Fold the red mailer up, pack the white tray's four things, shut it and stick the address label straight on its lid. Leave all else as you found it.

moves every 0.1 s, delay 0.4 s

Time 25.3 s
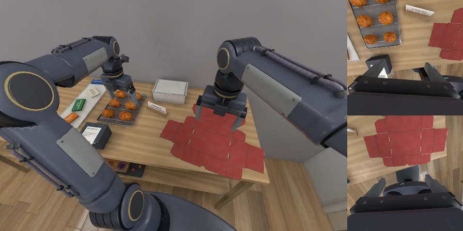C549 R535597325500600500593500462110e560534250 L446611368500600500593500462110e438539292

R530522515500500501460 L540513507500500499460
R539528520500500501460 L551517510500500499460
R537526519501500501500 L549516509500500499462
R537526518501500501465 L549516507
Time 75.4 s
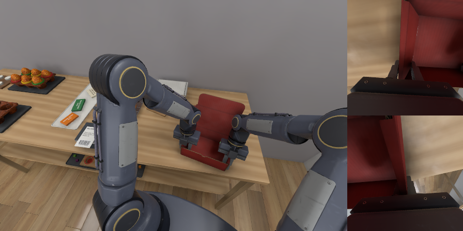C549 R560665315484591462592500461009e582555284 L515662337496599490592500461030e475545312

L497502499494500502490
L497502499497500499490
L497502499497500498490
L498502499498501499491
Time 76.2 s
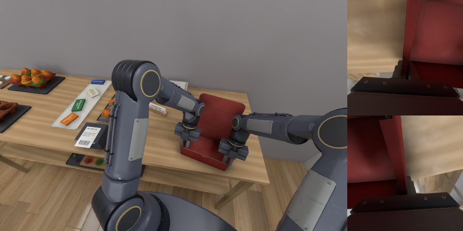C549 R560665315484591462592500460009e582555284 L512662335485592463592500461013e478552322

L501507497498500500500
R498507496 L501512497
R498508496496500502500 L500516496496500501500
R498510495495500503500 L500516495495500501500
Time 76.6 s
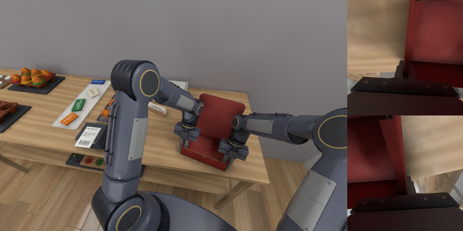C549 R560665315484591462592500460009e582555283 L512662335484592464592501460009e479552322

R497511495494500504500 L500516495494500502503
R497513494493500504517 L500515495494500502516
L500515495
hold
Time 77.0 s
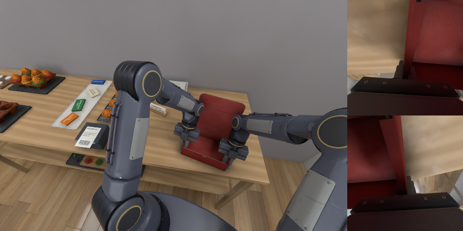C549 R560665315484591462592500460009e582556284 L512664336482591461592501460010e481554324

hold
hold
hold
hold
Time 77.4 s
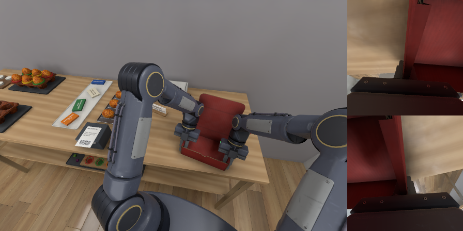C549 R560665316484591462592500460009e582556285 L512665336482590461592501460014e481555326

hold
R499502495495500502500 L499501495495501502500
R500493497499500500482 L500493497499501501482
R499492497 L499491497499501501500
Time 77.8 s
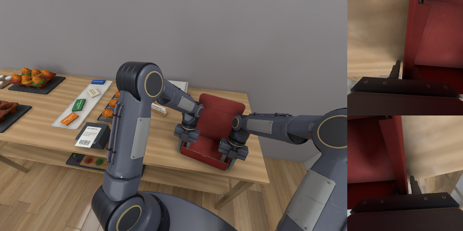C549 R560665316483592463592501460026e582556285 L512665336484591463592500461026e481554325

R498494497498500501500
hold
hold
R500500499
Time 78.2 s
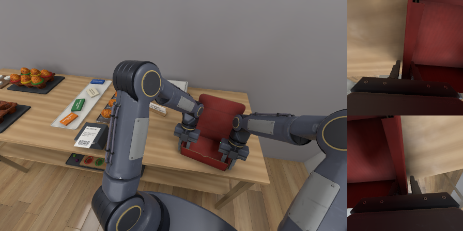C549 R559663314484592464592500460026e581553281 L512663335484592465592501460026e479552321

R498500500501500500497 L499500498500499499500
R491500503501497500500 L491500498500497499497
R482500507501495500500 L481500497500495500500
R475500510501493500500 L472500497500493500500
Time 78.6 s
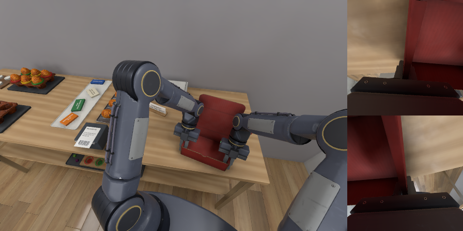C549 R559663314484591462592500460009e581554281 L511663335483591463592501460010e479553322

R470500512501492500500 L467500497500492500500
R465500513501491500500 L462500496500491500500
R463500514501490501500 L460500496500490500500
R461500516501489501500 L459500496500489500500
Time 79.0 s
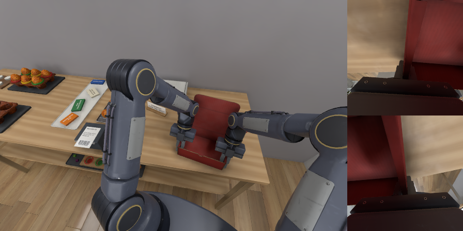C549 R555663316486591461594500465009e579555283 L506663334485591462594501465009e476551321

R460500517501489500500 L458500496500489500500
R459500517501489500500 L458500496500489500500
R460500516501489501500 L460500495500489500500
R463500515501490501500 L464500496500490500500
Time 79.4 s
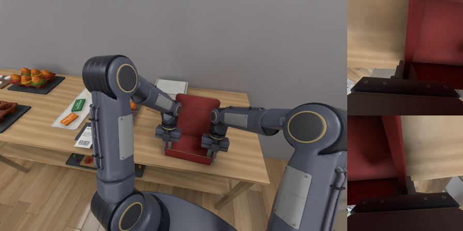C549 R541663322491591460598500478009e571558290 L490663333491591461598501478009e466548318

R466500514501491501500 L468500497500491500500
R471500512501493501500 L473499497500492500500
R475500509501494501517 L478499497500494500517
R486500505 L488500498500497500500
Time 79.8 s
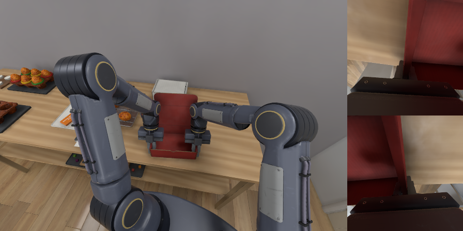C549 R525663329498591459600500495009e560564297 L473663332497592460600500495009e456545314

R494500501501499501500
hold
hold
hold
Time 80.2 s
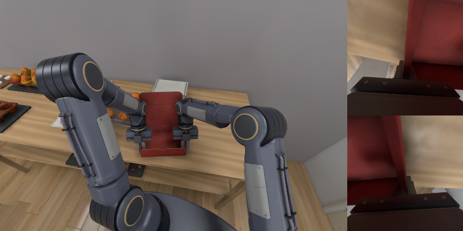C549 R514663334503591459600500505009e550570301 L461663331502592460600500505009e450545311

hold
hold
hold
hold
R502499499
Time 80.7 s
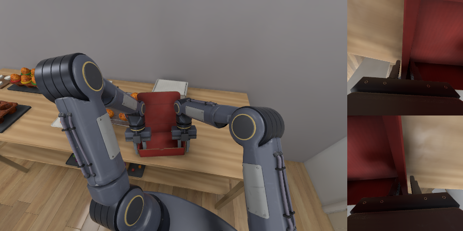C549 R513663334502591459600500505026e550570301 L461663331502592460600500505026e449545311

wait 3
R501481499507500500500 L500478499507500500500
R501462500513500501500 L500457500515500500500
R500452499516500501500 L500448498519500501500
R501454499516500501540 L498450500519500501540
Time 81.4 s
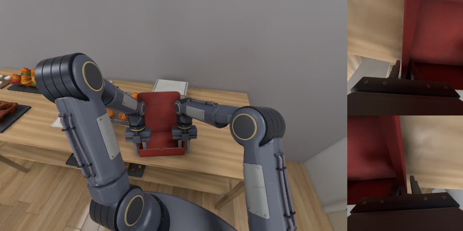C549 R513663334502591459600500505026e550570301 L461663331502592460600500505026e449545311

R505457497516500501540 L488456501519500501540
R510458493515500501540 L476461500518499501540
R518463485513500500535 L464473497511499501540
R526470479510500500500 L455485498504500501531
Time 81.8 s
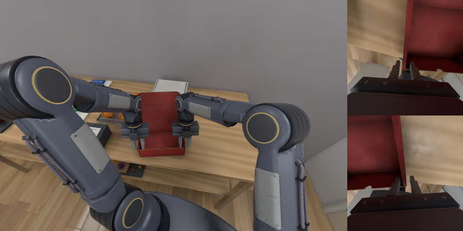C549 R513650334501596474600500505026e553558292 L461649332501597477600500505026e442538291

R532477475506500500500 L450493498
R533482473 L454495498
R533483472 L472497497
R531484474 L489499498
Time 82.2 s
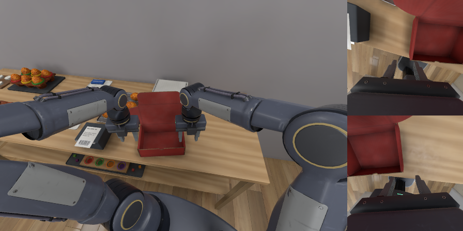C549 R519631331500600497600500505066e562542271 L450632332500600501600500506061e429539263

R520490483
R507497493
hold
hold
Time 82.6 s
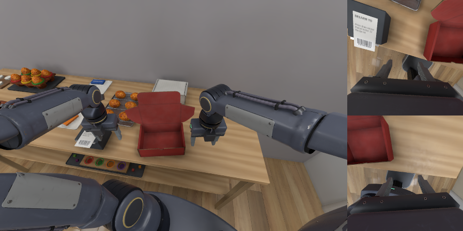C549 R531624321500600501600500505069e570538258 L434631331500600500600500506070e429540260

hold
L501499499
L501498500
hold
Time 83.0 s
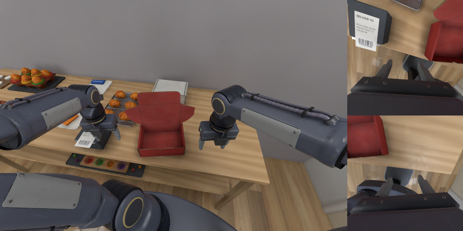C549 R536622317500600500600500505069e573536253 L434631331500600500600500506070e429540260

hold
hold
B499502499
B497507496
R500499499 B493514492
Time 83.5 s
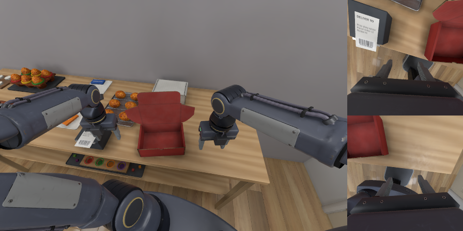C549 R536622317500600500600500505069e573536253 L434630332500600500600500506070e429540260

B490522487
B487530483
B483537479
B481542476
B478549472
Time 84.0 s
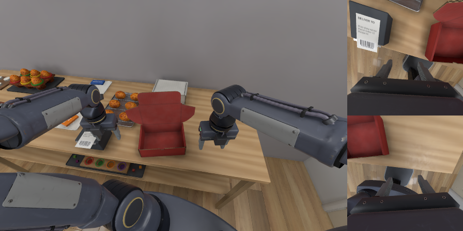C549 R536622317500600500600500505069e572536253 L433630331499600500600501506070e428540260

B477553470
B475558467
B473562464
B471565463
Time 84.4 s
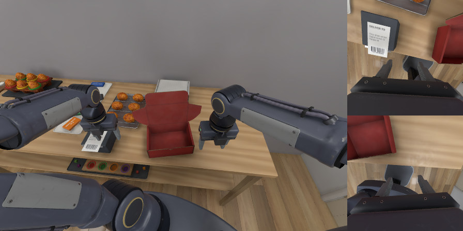C549 R536622317500600500600500505069e569536252 L434630332499600500600501506070e425540261

B471565463
L501499499 B472566462
B472565463
B472566463
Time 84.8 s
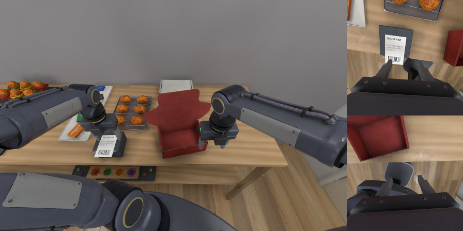C549 R536622317500600500600500505069e569536252 L434630332500600500600500506070e425540261

B473563464
B474558466
B475555468
B478550472
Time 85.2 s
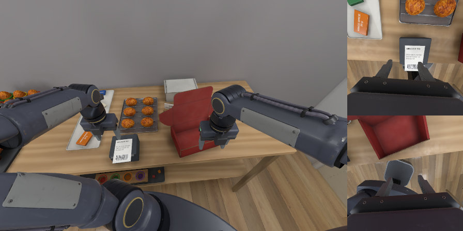C549 R536622317500600500600500505069e572536253 L434630332500600500600500506070e428540260

B480546475
B483539478
B485532481
B489524486
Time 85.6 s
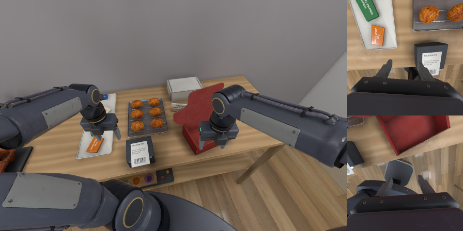C549 R536622317500600500600500505069e570536252 L434630332500600500600500506070e426540261

B492518490
B496510494
hold
hold
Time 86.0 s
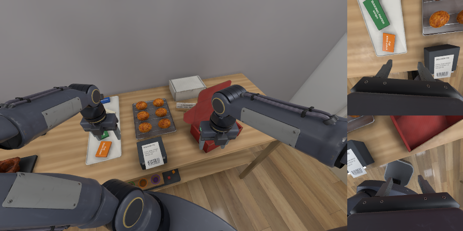C549 R536622317500600500600500505069e574536253 L434631332500600500600500506070e430540260

hold
hold
hold
hold
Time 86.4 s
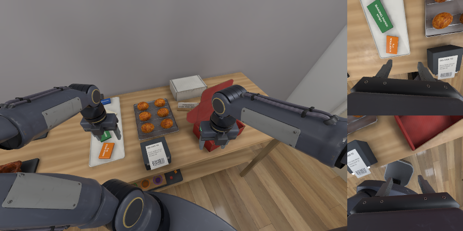C549 R536622317500600500600500505069e573536253 L434630331500600500600500506070e429540260

hold
L487501515500494500510
L472503531500487500500
L466505538500484500500
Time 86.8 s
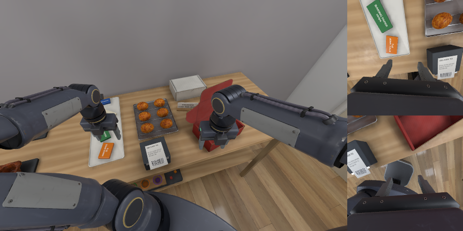C549 R536622317500600500600500505069e573536253 L434630332500600500600500506070e429540260

L466505538500485500500
L467504536500485500500
L467505537501484500500
L469512534501485500500
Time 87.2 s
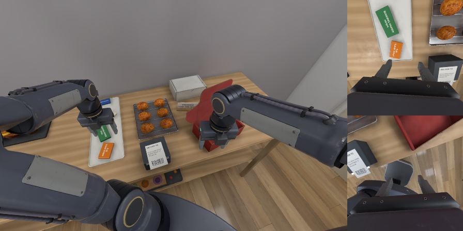C549 R536622317500600500600500505069e573536253 L426631340500600500598500518079e432538268

L472522530501485501500
L482535519500486501500
L493541507500488500500
L499528500501493500500
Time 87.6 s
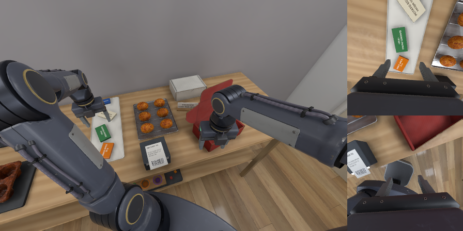C549 R536622317500600500600500505069e573536253 L412634356500600500592500539080e439538290

hold
L501499498
hold
L500503499500500500497
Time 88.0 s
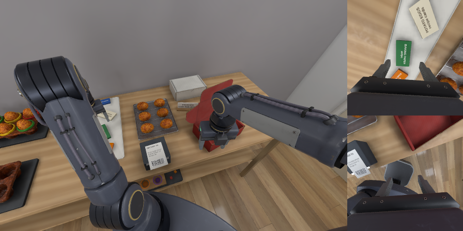C549 R536622317500600500600500505069e573536252 L406649363500600499583500556080e441545309

L499520499
L498538499500499500500
L499541499
L500533499
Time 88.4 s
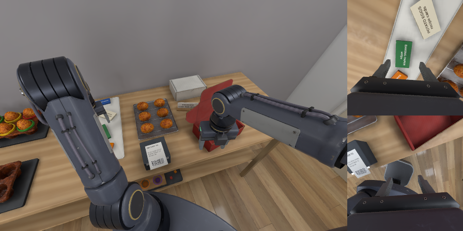C549 R536622317500600500600500505069e573536253 L406650363500600500583500556080e441546310

L501516499500500500497
L501505498500500500500
L501500499501500500497
hold
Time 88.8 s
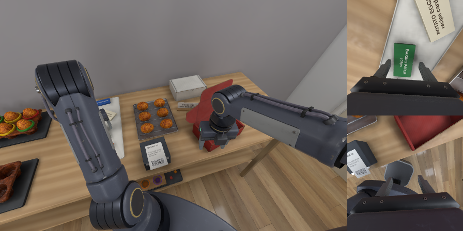C549 R536622317500600500600500505069e573536252 L405666363500600500582500557077e440552319

L501500499500500500497
hold
L501500499500500500497
hold
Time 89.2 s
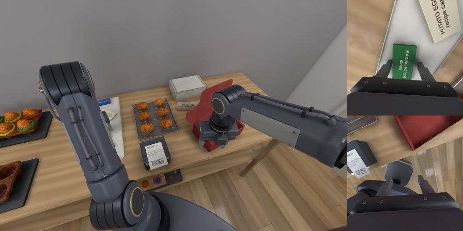C549 R536622317500600500600500505069e573536253 L405667363500600500582500557071e439553320

L500500499500500500497
hold
L501500499500500500497
hold
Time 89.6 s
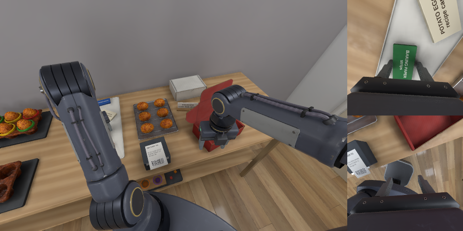C549 R536622317500600500600500505069e573536253 L405667363500600500582500557065e439553320

L501500499500500500497
hold
L500500499500500500497
hold
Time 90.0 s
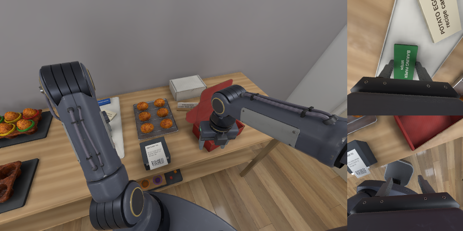C549 R536622317500600500600500505069e573536253 L405667363500600500582500557060e439553320

L500500498500500500497
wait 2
L500478499
L501456499
L501443499
L503446498
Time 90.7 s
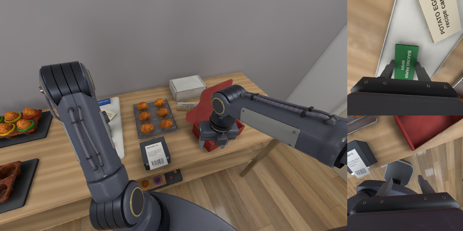C549 R536622317500600500600500505069e573536253 L405667363500600500582500557055e439553320

L512450496
L525458493
L538473490500501500500
L547486488
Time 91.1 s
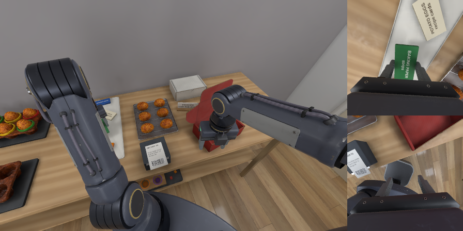C549 R536622317500600500600500505069e573536253 L405653363500600500582500557055e441547311

L550495488
L553498487500501500500
L553499487
L552499487500501500500
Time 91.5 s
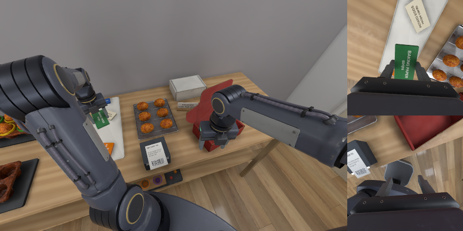C549 R536622317500600500600500505069e573536253 L415635361500600500582500557055e442540297

L551499487
L552499487500501499500
L552499487
L552499487
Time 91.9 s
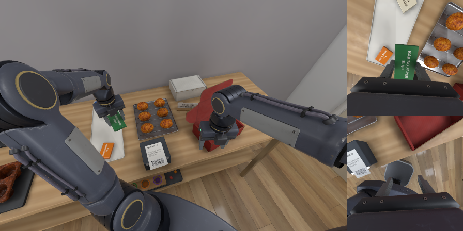C549 R536622317500600500600500505069e573536253 L439634356499600500583500555055e440537287

L552499487499501500500
L551499486
L552499485500501499500
L551500483
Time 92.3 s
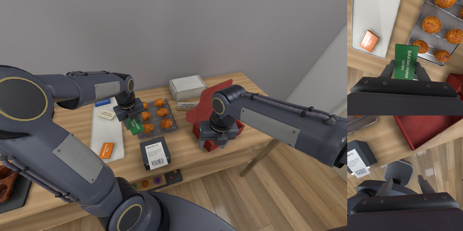C549 R536622317500600500600500505069e573536253 L458634351500600500584500555055e440537285

L550500480500501499500
L549499479500501500500
L549499482e526498506
L551499486500501500500
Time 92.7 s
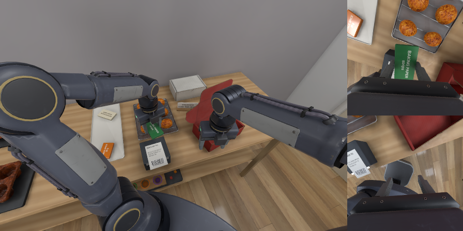C549 R536622317500600500600500505069e572536253 L483634345500600500584500554055e446536289

L551499497
L554498507
L555498517501498503500
L556497523
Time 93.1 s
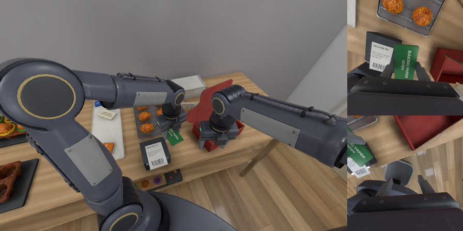C549 R536622317500600500600500505069e573536252 L504634337499600500585501553055e457535292

R498500497500499498500 L492500496499499502500
R493500495
hold
hold
